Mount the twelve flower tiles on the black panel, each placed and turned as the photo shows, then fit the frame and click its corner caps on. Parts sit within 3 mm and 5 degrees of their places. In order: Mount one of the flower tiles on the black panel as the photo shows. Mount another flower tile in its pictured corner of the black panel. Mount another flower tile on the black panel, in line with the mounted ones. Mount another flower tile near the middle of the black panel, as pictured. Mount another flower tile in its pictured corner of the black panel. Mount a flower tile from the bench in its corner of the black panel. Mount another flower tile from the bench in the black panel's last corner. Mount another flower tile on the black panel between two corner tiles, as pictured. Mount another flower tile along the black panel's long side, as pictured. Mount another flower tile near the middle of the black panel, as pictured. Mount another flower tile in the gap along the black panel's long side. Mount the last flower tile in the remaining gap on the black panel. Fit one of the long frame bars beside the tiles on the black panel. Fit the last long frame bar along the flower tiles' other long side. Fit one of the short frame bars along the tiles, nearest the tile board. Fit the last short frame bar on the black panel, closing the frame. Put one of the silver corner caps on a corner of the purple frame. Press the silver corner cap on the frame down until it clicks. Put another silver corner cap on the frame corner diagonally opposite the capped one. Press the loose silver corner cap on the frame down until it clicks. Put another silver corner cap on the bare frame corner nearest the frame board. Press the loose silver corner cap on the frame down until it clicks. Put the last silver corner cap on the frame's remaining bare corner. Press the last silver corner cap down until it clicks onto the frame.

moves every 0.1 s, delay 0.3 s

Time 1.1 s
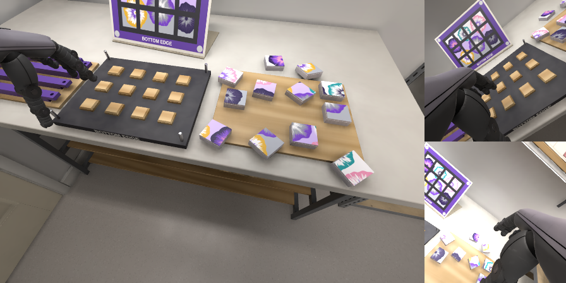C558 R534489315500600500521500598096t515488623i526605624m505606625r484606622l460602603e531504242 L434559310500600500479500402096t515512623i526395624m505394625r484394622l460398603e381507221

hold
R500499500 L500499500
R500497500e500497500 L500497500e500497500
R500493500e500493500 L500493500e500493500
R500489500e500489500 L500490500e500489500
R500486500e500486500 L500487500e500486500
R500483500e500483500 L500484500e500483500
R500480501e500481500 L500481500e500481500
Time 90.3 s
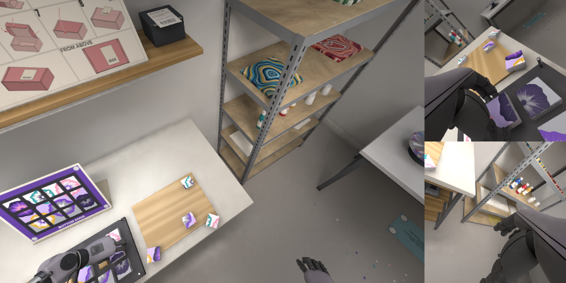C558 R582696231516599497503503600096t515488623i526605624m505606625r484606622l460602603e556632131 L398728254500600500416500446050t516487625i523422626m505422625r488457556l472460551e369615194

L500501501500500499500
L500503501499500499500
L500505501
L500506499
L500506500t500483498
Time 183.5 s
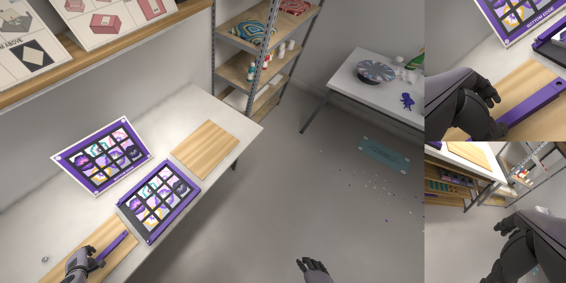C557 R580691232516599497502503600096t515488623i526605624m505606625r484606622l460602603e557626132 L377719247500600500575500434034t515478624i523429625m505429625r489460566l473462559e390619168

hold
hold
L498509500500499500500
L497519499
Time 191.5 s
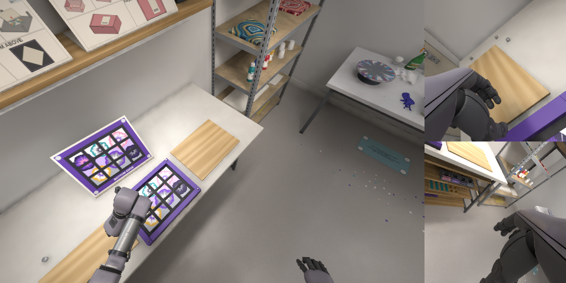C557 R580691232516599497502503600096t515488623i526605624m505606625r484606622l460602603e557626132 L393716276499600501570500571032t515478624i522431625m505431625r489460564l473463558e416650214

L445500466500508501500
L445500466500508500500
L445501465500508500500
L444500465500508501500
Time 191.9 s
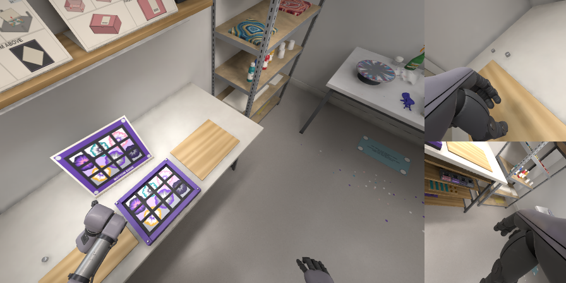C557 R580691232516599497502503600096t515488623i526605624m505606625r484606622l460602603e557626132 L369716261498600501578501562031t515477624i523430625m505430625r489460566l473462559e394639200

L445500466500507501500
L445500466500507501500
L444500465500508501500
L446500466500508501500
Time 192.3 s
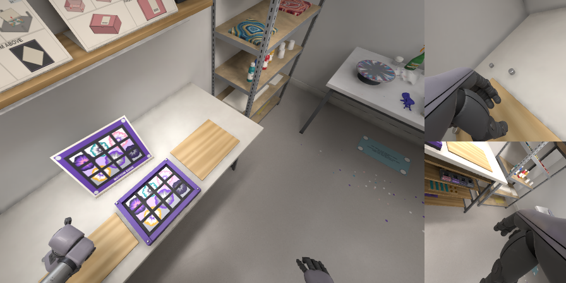C557 R580691232516599497502503600096t515488623i526605624m505606625r484606622l460602603e557626132 L346716246498600501585502553031t515477624i523430625m505430625r489460566l473462559e376621193

L446500466501508501500
L444500465501508501500
L447501467500507501500
L454502472500506501500
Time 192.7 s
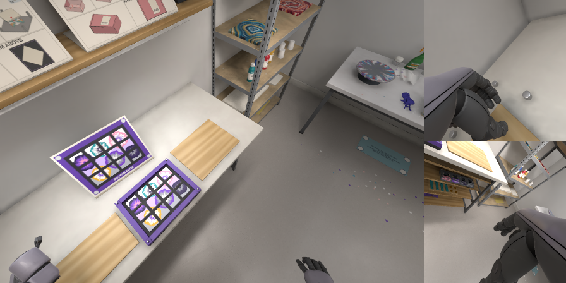C557 R580691232516599497502503600096t515488623i526605624m505606625r484606622l460602603e557626132 L323716232497600501590502543031t515477624i523430625m505430625r489460566l473462559e367608191

L465507478500505501500
L478514485500504501500
L490518493
L498516498
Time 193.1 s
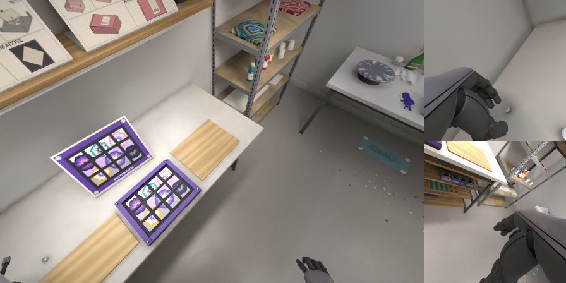C557 R580691232516599497502503600096t515488623i526605624m505606625r484606622l460602603e557626132 L303717219496600502594503535031t515476624i523430625m505430625r489460566l473462559e368608190

L501511500
hold
hold
hold
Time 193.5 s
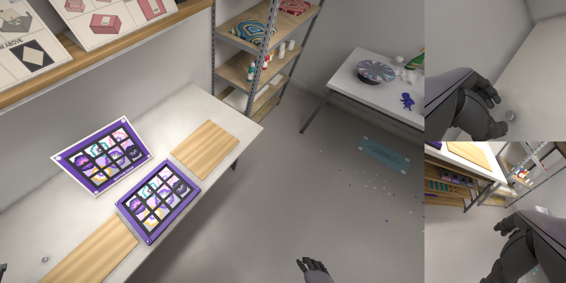C557 R580691232516599497502503600096t515488623i526605624m505606625r484606622l460602603e557626132 L301723217496600502594503533031t515477624i523430625m505430625r489460566l473462559e373617192

L496509502500500501500
L493517504500500502500
L496519504
L498516501t500498500i500501500m500501500
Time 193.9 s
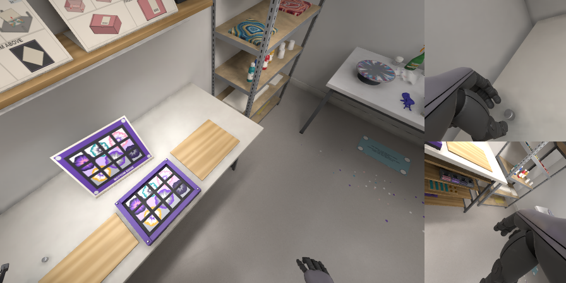C557 R580691232516599497502503600096t515488623i526605624m505606625r484606622l460602603e557626132 L300724217495600502594504533031t515477624i523430625m505430625r489460566l473462559e374619193

L499512499t500495500i500504500m500505500
L500508500t500491500i499508500m500508500
L500504500t500489500i499510500m500510500
Lt500498500i500501500m500501500
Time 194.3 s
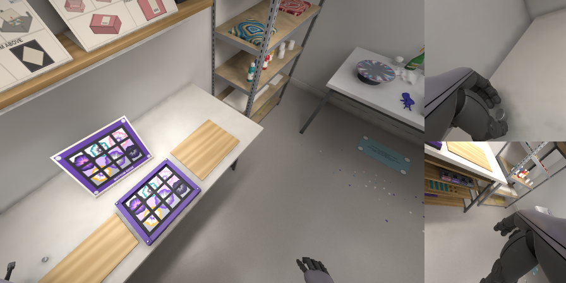C557 R580691232516599497502503600096t515488623i526605624m505606625r484606622l460602603e557626132 L298731218494600502594505533028t515475624i522431625m505431625r489460566l473462559e381629203

Lt501493498i500503499m500503499r500500499l500500499
Lt502486495i500506498m500505497r500500497l500500497
Lt502481493i499509497m500509496
Li499509497r500500497
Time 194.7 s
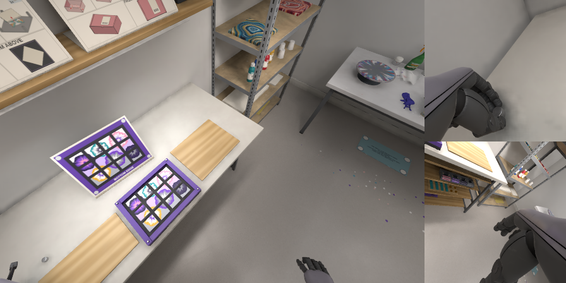C557 R580691232516599497502503600096t515488623i526605624m505606625r484606622l460602603e557626132 L298732218494600502594505533016t515468624i522437625m505438625r489460566l473462559e382631205

Li499510497m500508497r500500497l500500498
Lt501490497i499507498m500505498l500500498
Lr500500497l500500498
L500497500r500499497l500499498
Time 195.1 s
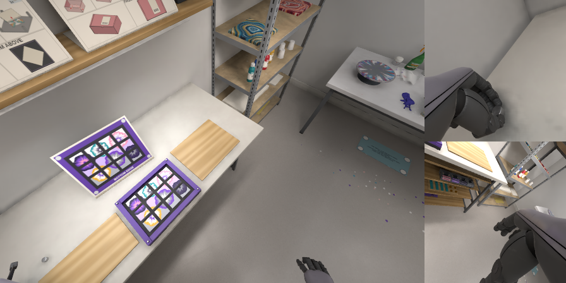C557 R580691232516599497502503600096t515488623i526605624m505606625r484606622l460602603e557626132 L298732218494600502594505533012t515465623i522437625m505439624r489460562l473462556e382631205

L500493500l500499498
L499488500
L501483502r500499498l500499498
L507475508
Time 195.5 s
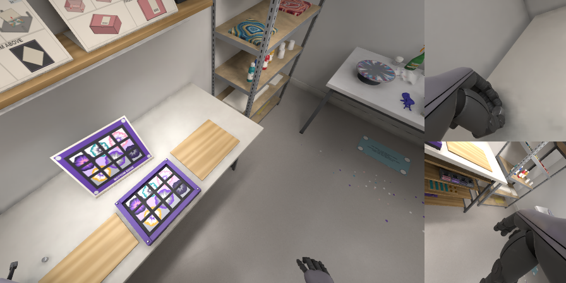C557 R580691232516599497502503600096t515488623i526605624m505606625r484606622l460602603e557626132 L298731218494600502594505533012t515466624i522438625m505439624r488459558l473461553e381629202

L516469516t501489496m500506498
L530471529t501487496i499508498r500499499l500499499
L541478539t501485495i499509497m500507497
L547489546500500500500t502484495i499510497m500508497
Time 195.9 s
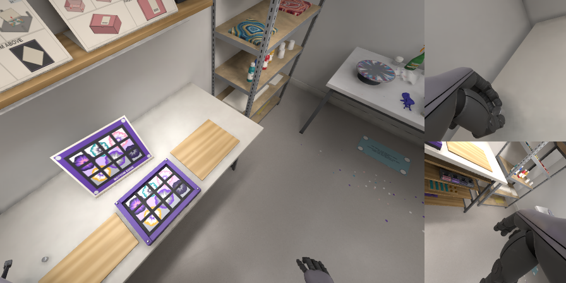C557 R580691232516599497502503600096t515488623i526605624m505606625r484606622l460602603e557626132 L301721222493600502594506533012t515466624i522438625m505439624r488458556l472461552e372615192

L549496549m500509497r500499500
L549500549499500500500
L548500548
L549501549t502483494
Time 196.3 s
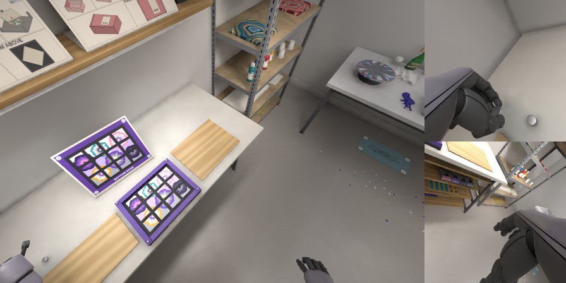C557 R580691232516599497502503600096t515488623i526605624m505606625r484606622l460602603e557626132 L320715240493600502594506533011t515466624i522438625m505440625r488457556l472460551e368611193

L549501549500500500500
L548501548t501486495i499508497m500506497
L549500549t501489497i500507498m500505498
L548500547500500501500
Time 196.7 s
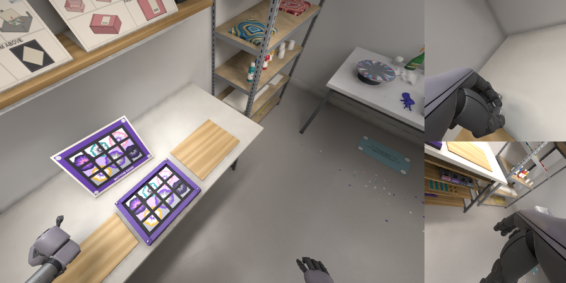C557 R580691232516599497502503600096t515488623i526605624m505606625r484606622l460602603e556626132 L340715260492600501594507533011t515466624i522438625m505440625r488457556l472460551e379626199

L549501548
L549501548499500501500t501488496
L547500547
L544500544
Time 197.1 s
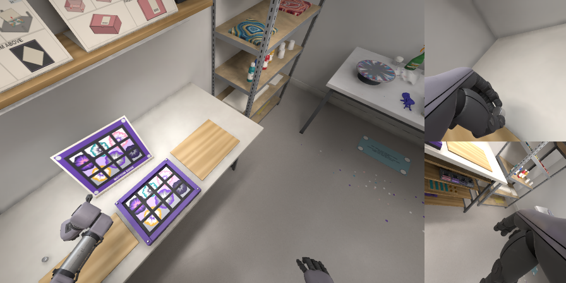C557 R580691232516599497502503600096t515488623i526605624m505606625r484606622l460602603e556626132 L361715281492600500594508533012t515466624i522438625m505440625r488457556l472460551e397642212

L537501537
L526503525
L515504514m500505497
L506505505
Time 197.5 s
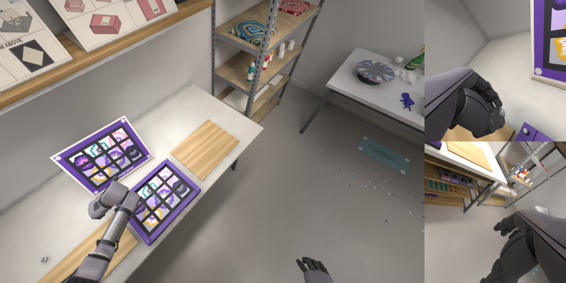C557 R580691232516599497502503600096t515488623i526605624m505606625r484606622l460602603e556626132 L379715299491600499594509533012t514466624i522438625m505440625r488457556l472460551e416649229

L501504502
L500503500
hold
L500500500
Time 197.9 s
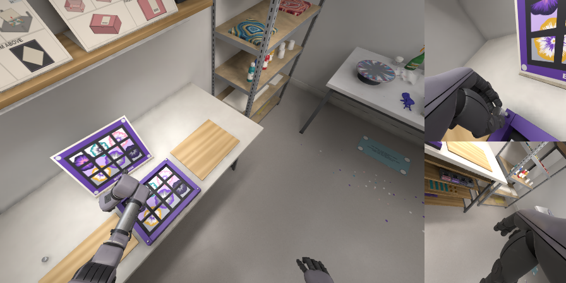C557 R580691232516599497502503600096t515488623i526605624m505606625r484606622l460602603e557626132 L383717303491600500594509533012t514466624i522438625m505440624r488457556l472460551e420649233

hold
L499500500
L498502500499500498500
L497504501499500496500
L495504502499500495500
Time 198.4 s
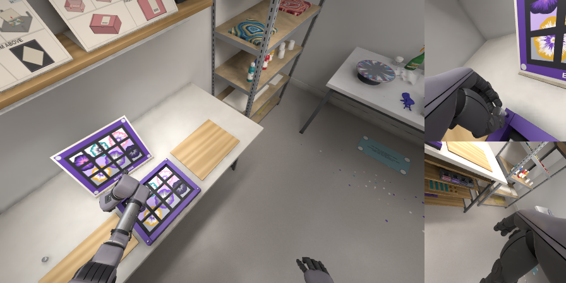C557 R580691232516599497502503600096t515488623i526605624m505606625r484606622l460602603e557626132 L383717303491600500594509533012t514466624i522438625m505440624r488457556l472460551e420649233

L495504502499500495500
L496504502499500496500
L498505501499500497500
L499504501
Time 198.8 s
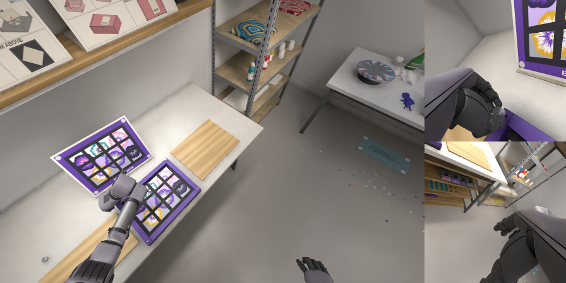C557 R580691232516599497502503600096t515488623i526605624m505606625r484606622l460602603e557626132 L381719304497600498594503533012t514466624i522438625m505440624r488457556l472460551e418648235

L500504500
L500505500
L500505500
L500503500
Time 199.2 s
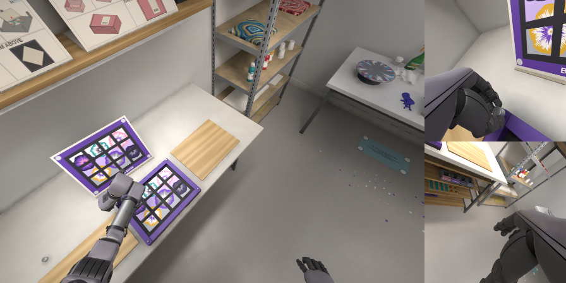C557 R580691232516599497502503600096t515488623i526605624m505606625r484606622l460602603e557626132 L381721304500600497595501533012t514466624i522438625m505440624r488457556l472460551e418648236

hold
L500501500t502487496i500506498m500505498
hold
hold
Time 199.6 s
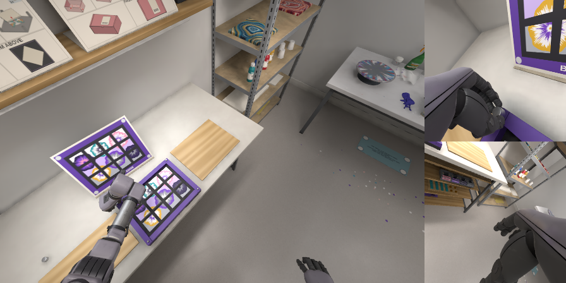C557 R580691232516599497502503600096t515488623i526605624m505606625r484606622l460602603e557626132 L381722304500600497595501533012t514466624i522439625m505440624r488457556l472460551e418648237

L500499500t502490497i500505499m500504499
Lt501496499i500502500m500502500
L499498500t500501500i500499500m500500499
L499498500m500500499
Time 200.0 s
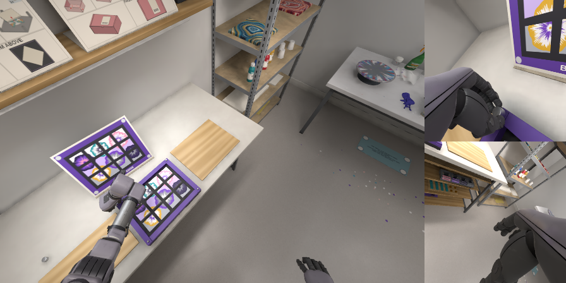C557 R580691232516599497502503600096t515488623i526605624m505606625r484606622l460602603e557626132 L381722304500600497595501533012t514466624i522438625m505439624r488457556l472460551e418648237

L499496500501500500500t500501500m500499500
L500495499i500499500m500499500
L499494499502500500500t500502500i500497500m500497500
L499493500t501500500i500501500m500500501r500503510l501503509
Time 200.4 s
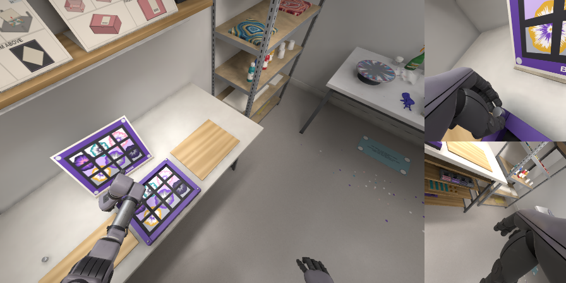C557 R580691232516599497502503600096t515488623i526605624m505606625r484606622l460602603e557626132 L381721304500600498595501533015t514468624i522437625m505439624r488457556l472460551e418648236

L499495500i500505500m500503501
Lt501500500i500504500
L500499499i500505500m500505500
Li500505500m500505500
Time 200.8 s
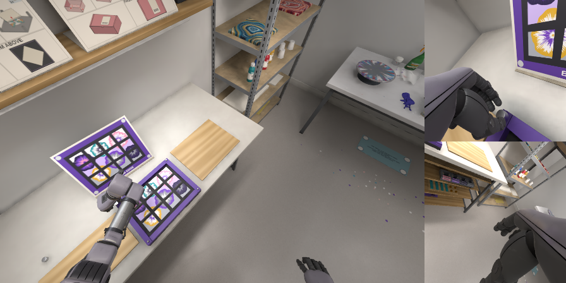C557 R580691232516599497502503600096t515488623i526605624m505606625r484606622l460602603e557626132 L380719304500600500595500533016t515469624i522437625m505438625r489460563l473463557e416648234

L500500500m500505500
Li500505500m500505500
Li500505500m500506500
L500501500t500499500m500503500
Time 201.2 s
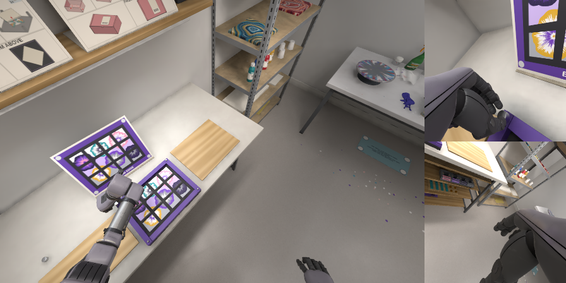C557 R580691232516599497502503600096t515488623i526605624m505606625r484606622l460602603e557626132 L380719304500600499595500533010t515469624i521443625m505444626r489460566l473463560e416648234

L500503500501500500500t501485496i499507497m500506496r500500499l500499498
L500504500t500498500i500502500m500501500r500500501l500499500
L500505500t500497500
L500506501t499500502r500500501l500500501
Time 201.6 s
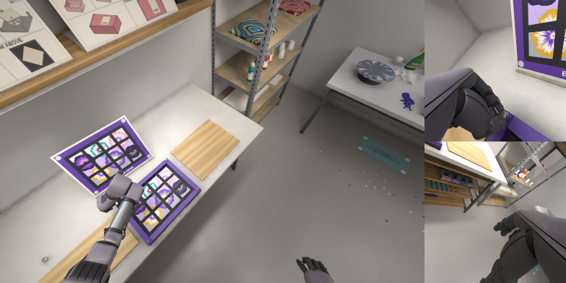C557 R580691232516599497502503600096t515488623i526605624m505606625r484606622l460602603e557626132 L380719304500600500595500533002t515467624i521449625m505449625r489460566l473463559e416648234

L501508500
L502510498t500495500m500498501
L502512497t500493500
L502514497t501490497i500500499m500501500r500500499
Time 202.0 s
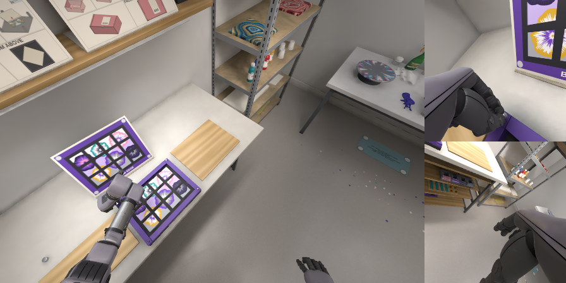C557 R580691232516599497502503600096t515488623i526605624m505606625r484606622l460602603e557626132 L380720304499600501595500532000t515464625i520453624m505452624r489460566l473462560e417648235

L502516497t503477491i500506497m500506497r500500497l500500498
L503518497t505466483i499512494m500511494
L503520497t506464482i499513494m500511494r500500497l500500497
L502501499500500500500i499514494m500511494r500500497
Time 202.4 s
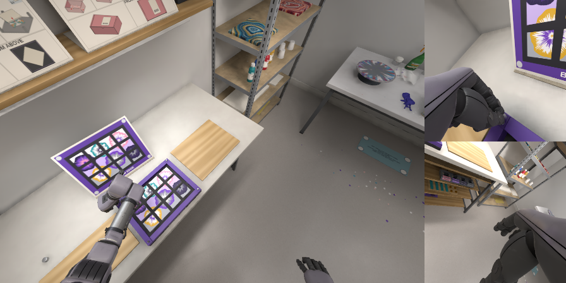C557 R580691232516599497502503600096t515488623i526605624m505606625r484606622l460602603e557626132 L380721305499600501595501532000t514463625i520454623m505454623r489460565l473462559e417648235

Lr500500497l500500498
Li499515493r500500497l500500498
L499502499t506467483r500500497l500500498
Ll500500498
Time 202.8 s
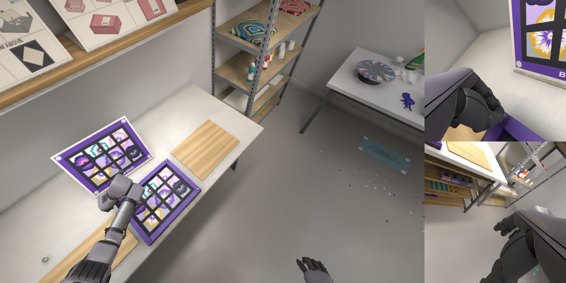C557 R581691232516599497502503600096t515488623i526605624m505606625r484606622l460602603e557626132 L380720305499600501595500532000t514460624i520454624m505456623r489460561l473462556e417648235

Lr500499497l500499498
L499499499t505471486i499511495m500507495r500500499l500500499
L499494499t503488494i500497500m500494500r500500503l500500502
L499489499t502508500i501485502m500481503r500501506l500501505
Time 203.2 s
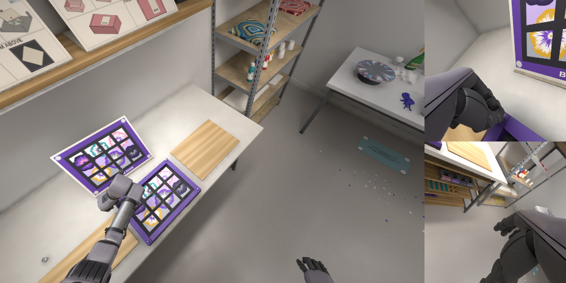C557 R580691232516599497502503600096t515488623i526605624m505606625r484606622l460602603e557626132 L380720305499600501595500532000t513460624i520454624m505456623r488460558l473462554e417648235

L499487499t501518501i502478501m500477503r500501506
L494490495m500483502r500500505l500500504
L486495488t500512501m500490501l500500502
L475499476m500496500
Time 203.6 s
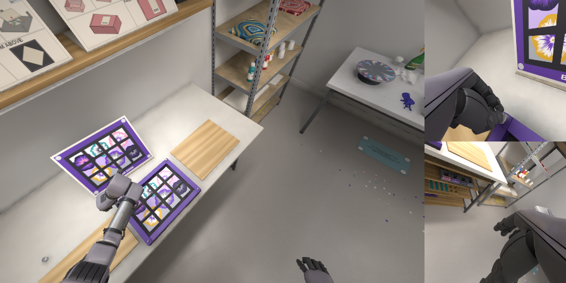C557 R580691232516599497502503600096t515488623i526605624m505606625r484606622l460602603e557626132 L380716304499600501595501532009t515465624i521442626m505440625r489460563l473462557e415648233

L464500465500500501500r500500501
L456500459
L453500457
L452500456500500501500
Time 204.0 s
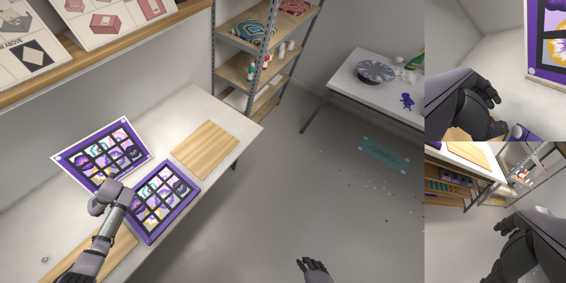C557 R580691232516599497502503600096t515488623i526605624m505606625r484606622l460602603e557626132 L370715295498600501595501532031t515477625i522430626m505430625r489460566l473462559e405646224

L454500456
L453500455500500501500
L452499455
L452500455500500501500
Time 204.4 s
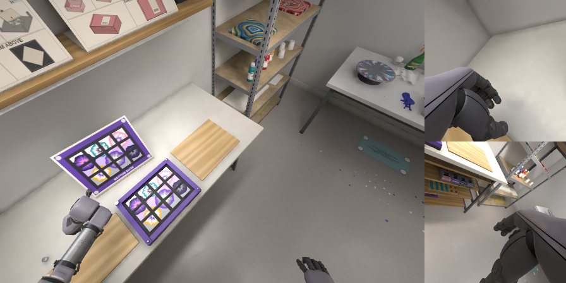C557 R580691232516599497502503600096t515488623i526605624m505606625r484606622l460602603e557626132 L351715276497600501595502532031t515477625i522430626m505430625r489460566l473462559e387635209

L452500455
L456501459501500501500
L460502463
L470507471500500501500
